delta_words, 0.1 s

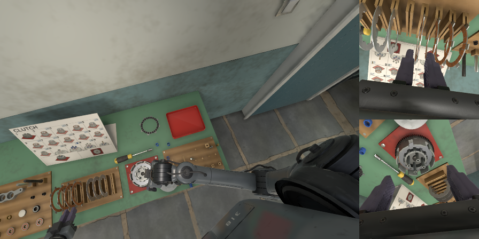R -128 793 28, -34 94 -1, -10 -5 -99, 94. L -510 863 -129, -21 71 67, -95 0 -30, 22. Base. Head -39 69. Camera 1774, 0 93 36, 100 0 0

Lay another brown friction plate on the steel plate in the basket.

R right 0 L down 2 away 2 tipaway 0 B500500500
